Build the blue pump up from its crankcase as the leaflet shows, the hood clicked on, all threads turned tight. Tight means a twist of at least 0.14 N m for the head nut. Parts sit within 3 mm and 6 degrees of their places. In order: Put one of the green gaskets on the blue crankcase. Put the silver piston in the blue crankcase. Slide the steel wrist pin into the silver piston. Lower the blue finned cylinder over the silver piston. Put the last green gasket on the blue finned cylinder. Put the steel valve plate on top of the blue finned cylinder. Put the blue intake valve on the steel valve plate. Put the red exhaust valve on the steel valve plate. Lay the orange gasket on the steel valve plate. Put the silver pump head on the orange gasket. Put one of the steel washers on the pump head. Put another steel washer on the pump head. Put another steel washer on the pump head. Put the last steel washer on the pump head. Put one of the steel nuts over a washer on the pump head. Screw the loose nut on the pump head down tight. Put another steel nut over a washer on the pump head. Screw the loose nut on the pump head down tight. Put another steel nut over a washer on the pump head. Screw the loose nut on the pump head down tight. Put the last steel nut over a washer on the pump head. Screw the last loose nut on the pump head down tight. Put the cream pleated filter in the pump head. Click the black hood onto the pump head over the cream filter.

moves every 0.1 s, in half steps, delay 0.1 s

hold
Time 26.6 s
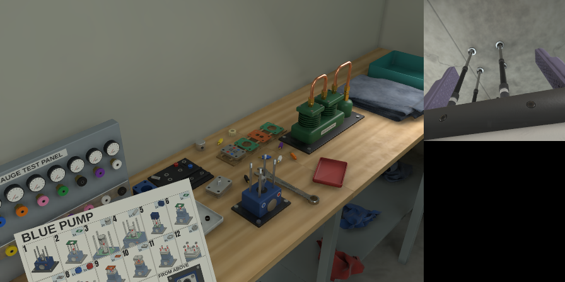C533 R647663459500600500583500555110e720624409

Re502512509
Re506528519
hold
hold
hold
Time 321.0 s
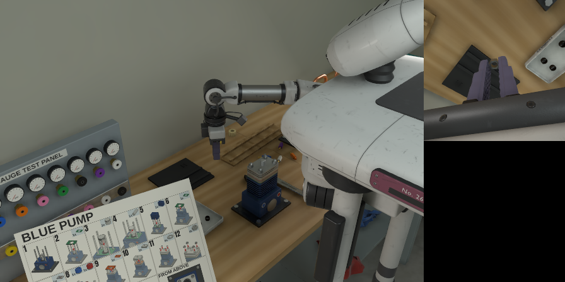C533 R498697535500600500517501401014e587648532

R557442474499432498500e547486481
R560442475499430498500e553464472
R561444474500430500500e559460466
R563448473500430500500e561450458
R565456472500432500500e563466457
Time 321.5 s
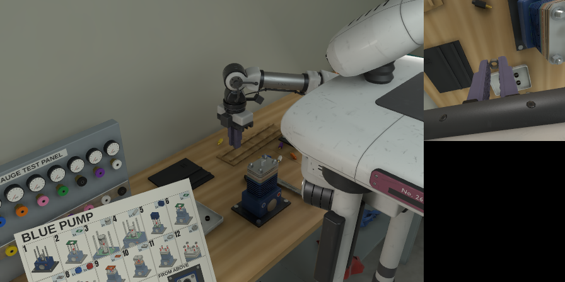C533 R513682528499600501570501429014e601641525

R570466469499432498500e567472452
R573478466499432498500e569494452
R570498469500434500500e568494446
R561518474500438500500e563514454
R541530482499454498500e538522474
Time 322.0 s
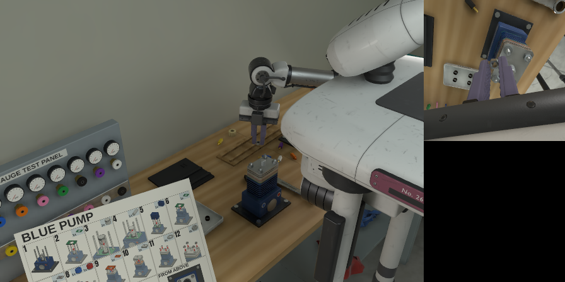C533 R530677520499600501598501479014e618636513

R518530491499474498500
R503520498500488500500
hold
R500500500500500500500
hold
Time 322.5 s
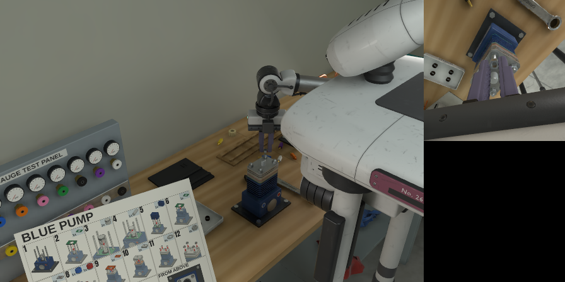C533 R534682518500600500600501497014e623641510

hold
R500502500
R500506500
R500510500
R500512500
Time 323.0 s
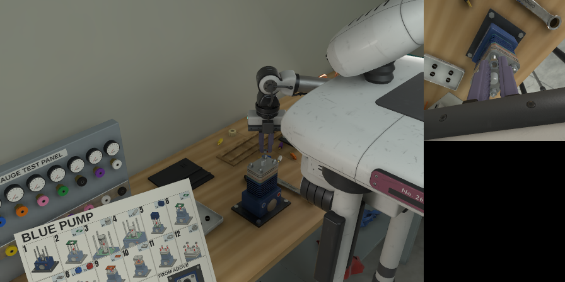C533 R534682519500600500600500497014e623641510

R500512500
R500512500
R500512500
R502512499
R502508499
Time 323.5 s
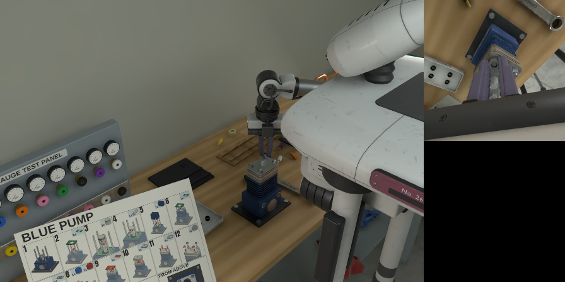C533 R534685519500600500600500497014e623642510

hold
hold
R502502499500544500500
R502502499499590498500
R503502501499616498500
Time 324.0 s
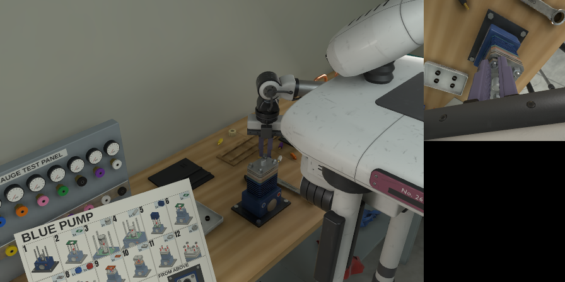C533 R534686519499600501598501478012e624642510

R503502501497618499500e505442474
R503502501500620500500
R503502501500620500500e498468485
R503502501499618498500e500490496
R503502501499618498500e501504502
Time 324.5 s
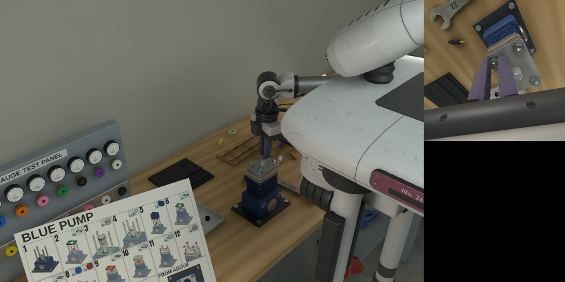C533 R534686519499600500533501406012e624629504

R503502498499620498500e500490496
R503502498500620500500e501496497
R503502498499618498500e501502502
R503502498499618498500e503502501
R503502498497618499500e499506503
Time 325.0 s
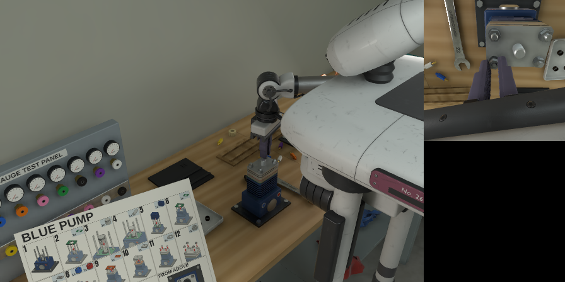C533 R534686519500600501437500422012e624629504

R503502498497620499500e500502500
R503502498497620499500e501506502
R503502498499620498500e502494496
R502502499499618498500e500496500
R502502499499618498500e499502503
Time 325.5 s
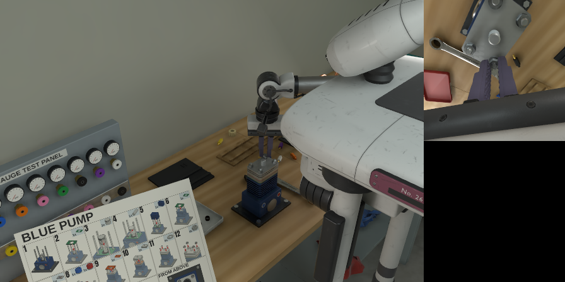C533 R534686519499600501401499514012e624629504

R502502499499618498500e501500502
R503502498497612499510
R503502498498574501506
R502502499499532498500
R502502499499506498500
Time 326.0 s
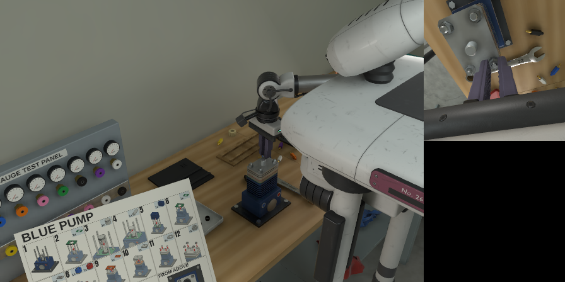C533 R534686519499600501443499582012e624626503

hold
hold
R500500500500492500500
R500500500500452500500
R500500500500406500500
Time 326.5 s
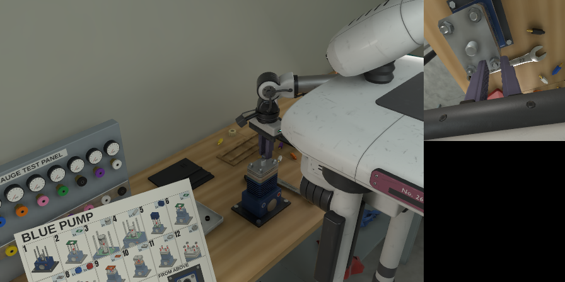C533 R534687518500600500440500580018e624626503

R500500500500380500500e502566529
R500500500502376499500
R500500500502374499500
R498500501500374500500
R500500500500374500500e499528510
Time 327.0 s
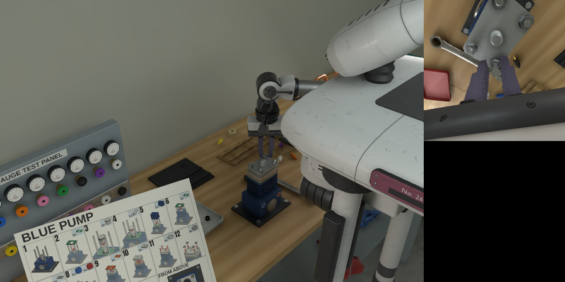C533 R534686518500600500401500490018e624639509

R500500500500376500500e499516506
R500498500502374499500e500496500
R498500501500374500500e500498500
R500500500500374500500e502492496
R500502500500376500500e503506501
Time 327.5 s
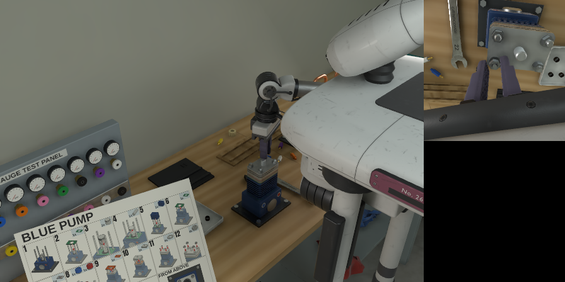C533 R534687519500600500463500407018e623643510

R500500500500376500500e500498500
R500500500500374500500e501506502
R500500500500374500500e502500499
R500500500500374500500e499494498
R500500500500374500500e500498500
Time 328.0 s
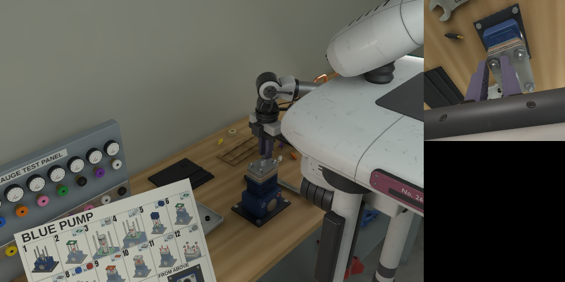C533 R534687518500600500565500424018e623644511

R500500500500374500500e502498499
R500500500500374500500e501506502
R500500500500376500500e500500500
R500500500500376500500e501506502
R500500500500374500500e501492497
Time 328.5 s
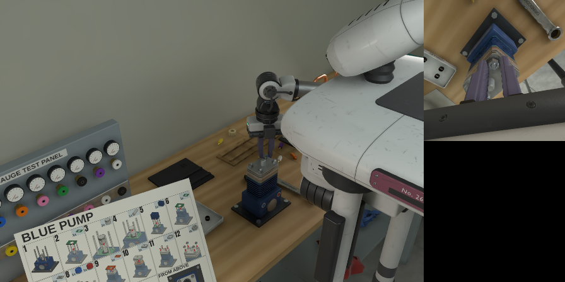C533 R534687518500600500597500523018e623644511

R500500500500374500500e499506503
R500500500502382499491
R500500500500422500500
R500500500500468500500
hold
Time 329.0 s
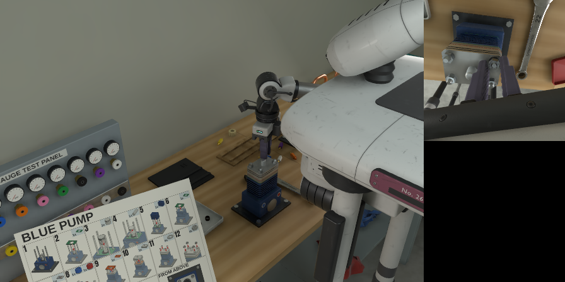C533 R534687518500600500544500590013e623647512

hold
hold
R500500500500500500497
R500500500500500500497
R500500500500500500497
R500500500500500500505
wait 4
R500500500500548500500
R500500500500598500500e508456483
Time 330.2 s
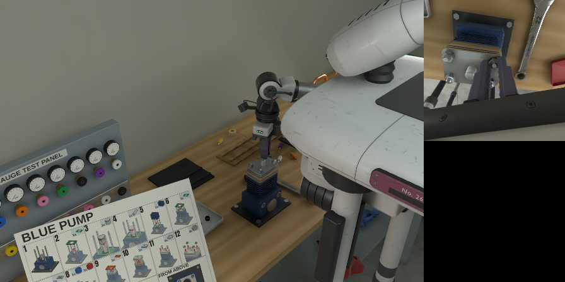C533 R534687518500600500545500589012e623648512

R500500500500624500500
R500500500500624500500e508438474
R503500501500626500500
R503500501500626500500
R503500501500626500500e501466483
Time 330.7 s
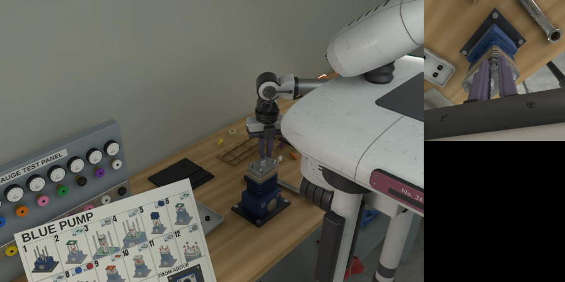C533 R534687518500600500600500505012e624634507

R503500501498626501500e500478488
R503500501498626501500e501496497
R503500501500624500500e501496497
R503500501499624498500e500500500
R504500500499626498500e500510504
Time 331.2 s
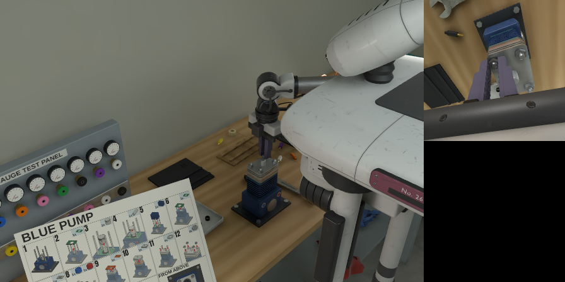C533 R534687518499600500551501414012e624629504

R504500500499626498500e498500501
R504500500499626498500e501504502
R504500500499626498500e500500500
R504500500499624498500e499496498
R503500498499624498500e500498500
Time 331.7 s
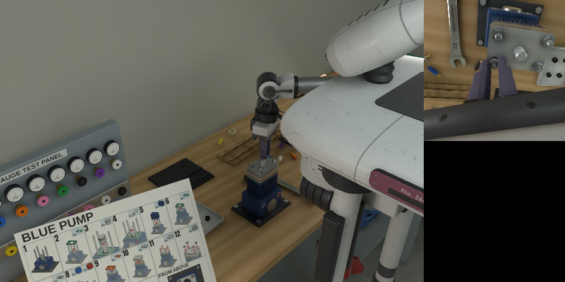C533 R534687519499600500446500416012e624630505

R503500498499626498500e501494497
R503500498499626498500e501502502
R503500498497626499500e501496497
R503500498497624499500e500500500
R503500498497624499500e500500500
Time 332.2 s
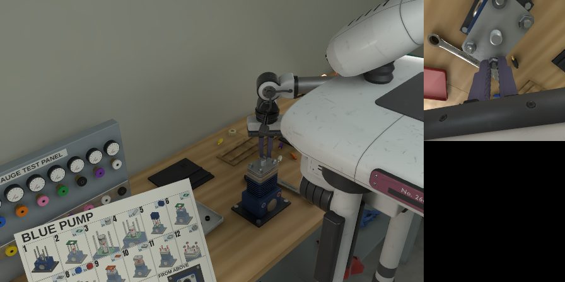C533 R534687519499600500400499509012e624629504

R503500498499626498500e499496498
R502500499499618498510e500506504
R502500499499576498506e500512507
R502500499499532498500
hold
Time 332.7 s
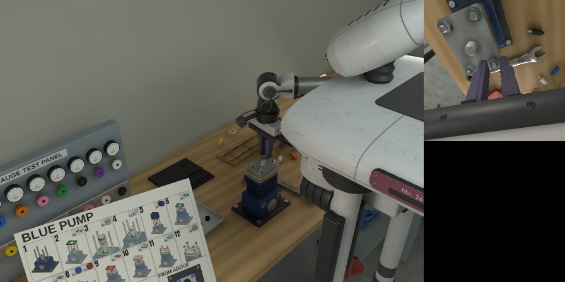C533 R534687519500600500443500582022e624630505

R499500498500492500500
R500500500500450500500
R500500500500406500500
R498500501500380500500e500560526
R500500500500376500500
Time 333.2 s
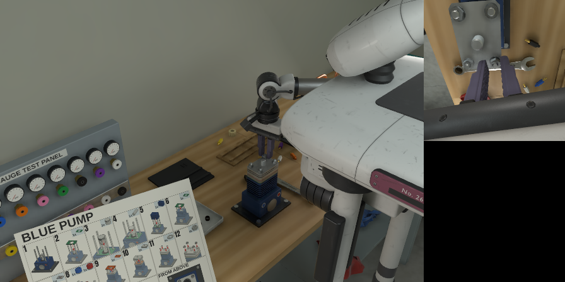C533 R534687518500600500415500553018e624634507

R500500500500374500500
R500500500500374500500e496522509
R500500500500374500500e498500501
R500500500503376501500e502494496
R500500500501376502500e502504499
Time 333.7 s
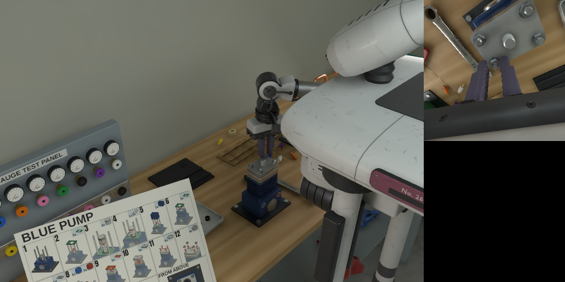C533 R534687519500600500414500449018e623643510

R500500500500374500500e500500500
R500500500500374500500e498502501
R500500500502374499500e497500502
R500500500500374500500e499506503
R500500500500374500500e498502501
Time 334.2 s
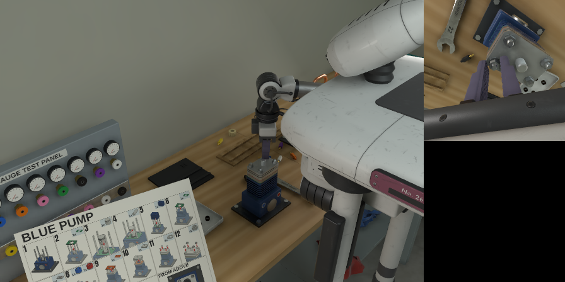C533 R534687519500600500506500400018e623644510

R500500500500374500500e502492496
R500500500500376500500e500500500
R500500500500376500500e502498499
R500502500500374500500e499508503
R500500500500374500500e502496499
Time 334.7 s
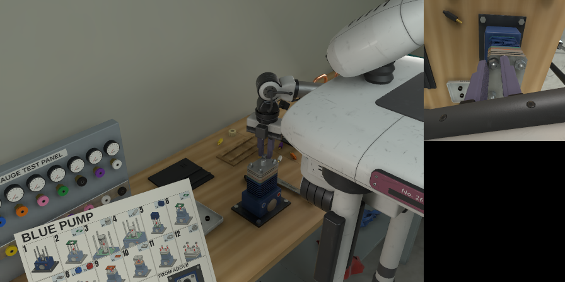C533 R534687519500600500591500459018e623644510

R499500498500374500500e499504503
R500500500500374500500e501492497
R500500500500374500500e499508503
R500500500500376500500e500500500
R498500501501382502491e501508502
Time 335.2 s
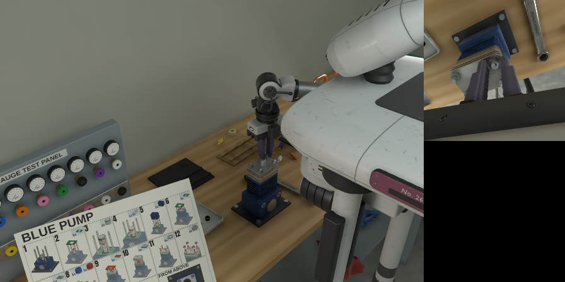C533 R534687518500600500578500562018e623644510

R500500500503422501500
R500500500
hold
hold
R500500500499500498497
R500500500499500498497
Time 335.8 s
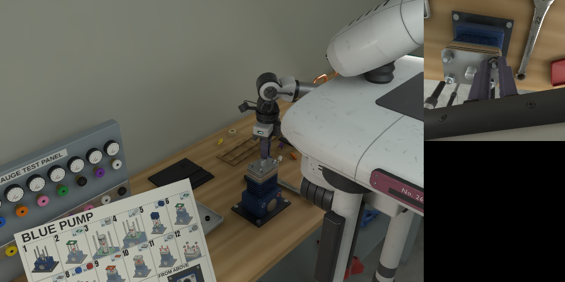C533 R534687518500600501544500590012e623645511

R500500500500500500497
R500500500500500500497
R500500500500500500505
hold
hold
R500500500500548500500
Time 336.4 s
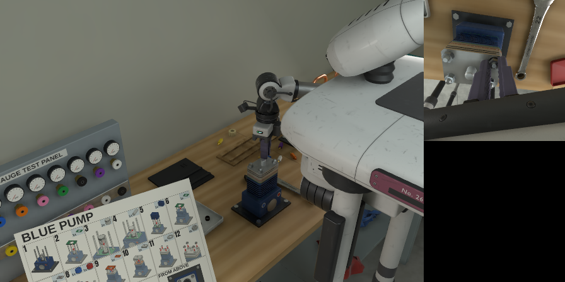C533 R534687518500600500543500590012e623645511

R500500500500598500500
R500500500500624500500e507442477
R500500500498624501500
R501500502500624500500
R501500502500620500500e502458480
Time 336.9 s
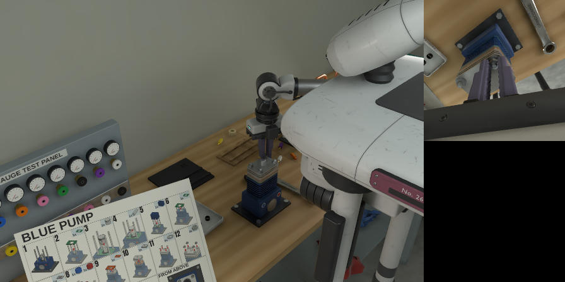C533 R534687518500600500596500526012e624635507

R503500501500594500500e502486492
R503500501500564500500
R503500501500546500500
R503500501500542500500
R503500501500542500500e499500498
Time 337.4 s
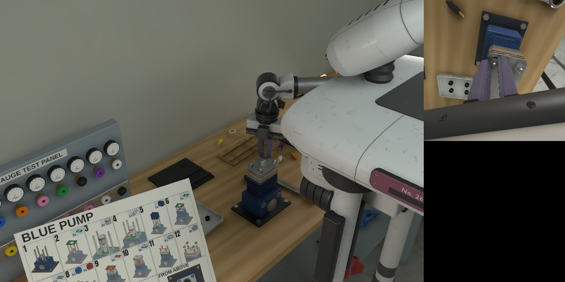C533 R534687518500600500592500461012e624629505

R503500501500546500500e501518506
R503500501499572498500e501504502
R503500501499602498500e500498500
R504500500499622498500e501496497
R504500500499626498500e502498499
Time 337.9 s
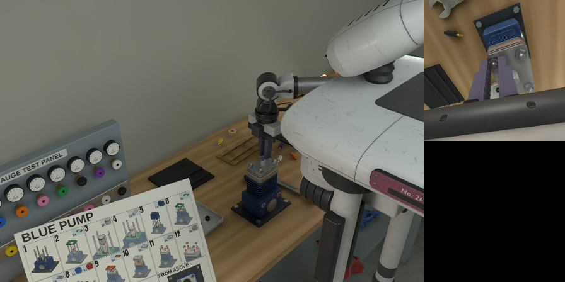C533 R533687518499600500550500414012e624629505

R504500500499626498500e500502500
R504500500499624498500e501494497
R504500500499624498500e500502500
R504500500499626498500e499496498
R504500500499626498500e500500500
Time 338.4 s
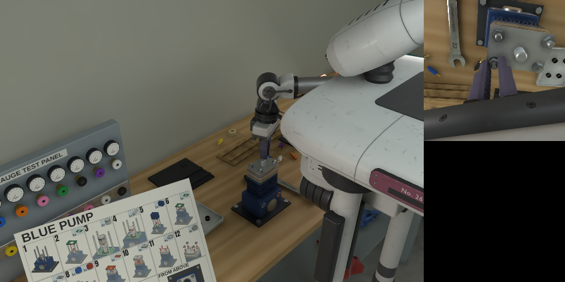C533 R533687519499600500447500415012e624629504

R503500498499626498500e498498501
R503500498499626498500e501502502
R503500498497624499500e499506503
R503500498497624499500e501506502
R503500498497626499500e500500500
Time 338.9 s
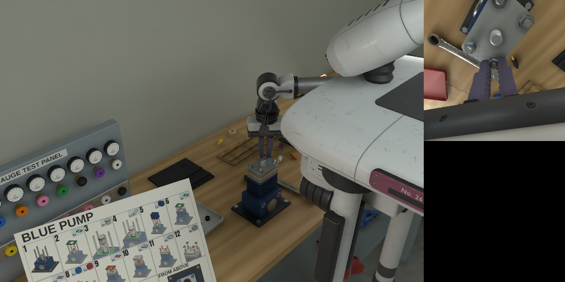C533 R534687519499600500400499508012e624629504

R503500498499626498500e501504502
R502500496499618498510e499494498
R501500497499576498506
R501500497500532500500
hold
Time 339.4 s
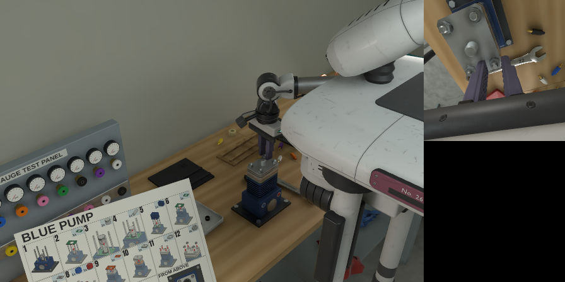C533 R534687518500600500443500582022e624628504

R500500500500492500500
R501500502499450498500
R500500500500406500500e500552523
R500500500500380500500
R500500500500376500500
